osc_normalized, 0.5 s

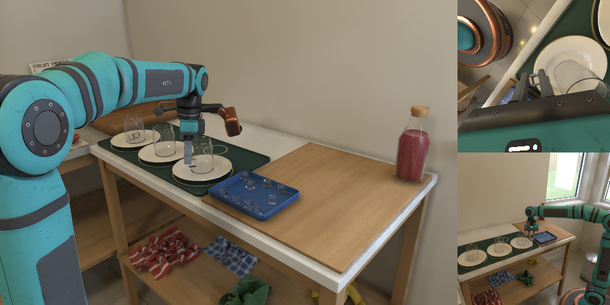R 583 209 93, -11 4 -99, 71 70 -5, 21. Camera -60 -451 500, 72 57 -40, 61 -79 -4

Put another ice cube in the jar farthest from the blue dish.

[0.011, 0.724, 0.111, -0.068, 0.031, -0.361, 0.67]
